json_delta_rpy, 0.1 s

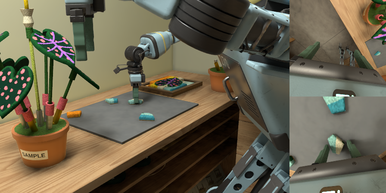R 408 -437 33, 0 0 -100, 7 -100 0, 57. L 512 305 372, -1 -1 -100, 0 -100 1, 110. Base. Camera 412 973 470, -3 -96 -29, -100 4 -2

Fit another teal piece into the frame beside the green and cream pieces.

{"right": {"position": {"x": 0.2, "y": -0.1, "z": -1.7}}}
